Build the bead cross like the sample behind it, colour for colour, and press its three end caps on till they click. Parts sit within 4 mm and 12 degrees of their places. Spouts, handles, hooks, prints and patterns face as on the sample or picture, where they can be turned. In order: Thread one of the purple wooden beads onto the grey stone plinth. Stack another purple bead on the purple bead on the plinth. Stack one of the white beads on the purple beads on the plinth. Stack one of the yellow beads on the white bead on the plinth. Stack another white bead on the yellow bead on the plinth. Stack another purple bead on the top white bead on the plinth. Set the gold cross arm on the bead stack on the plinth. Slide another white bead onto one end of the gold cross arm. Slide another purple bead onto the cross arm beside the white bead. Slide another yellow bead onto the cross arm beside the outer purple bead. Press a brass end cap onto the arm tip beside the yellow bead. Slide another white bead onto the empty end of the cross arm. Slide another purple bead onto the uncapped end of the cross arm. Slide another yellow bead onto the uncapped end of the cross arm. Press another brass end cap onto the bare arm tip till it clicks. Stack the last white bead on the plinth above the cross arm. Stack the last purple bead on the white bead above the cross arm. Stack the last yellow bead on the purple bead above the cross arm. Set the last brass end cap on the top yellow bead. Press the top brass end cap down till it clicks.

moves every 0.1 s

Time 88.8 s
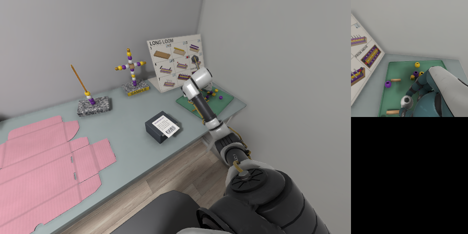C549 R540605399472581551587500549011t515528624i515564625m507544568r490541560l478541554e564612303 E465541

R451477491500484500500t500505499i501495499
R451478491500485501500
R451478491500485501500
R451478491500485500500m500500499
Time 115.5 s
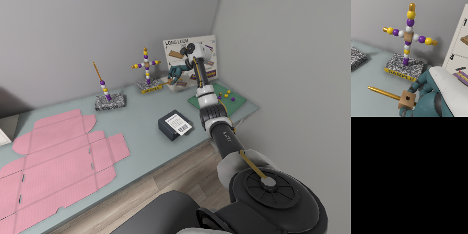C549 R501602401463588470445505583012t515529624i515567625m507545563r490543556l478542551e538589321 E464541

B503549560
Ri501490497 B503543553
B502532540
R506499500 B501517521
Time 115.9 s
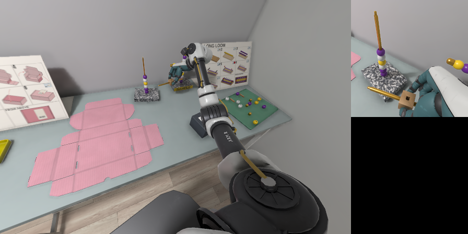C548 R504602401464588471445505583012t515529624i516566625m507545563r490543556l478542551e548589323 E465541

Rt501511497i501489497
Rt501513497i501488497
R502499500500500500500t502514496i502487496
hold
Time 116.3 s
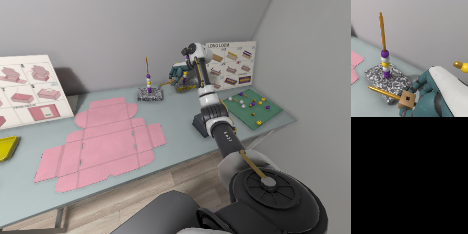C549 R504602401463588470445505583011t515529624i515566625m507545563r490543556l478542551e545589322 E464541

Rt501513497i502488497
Rt501512497
Rt501513496i502487496
hold
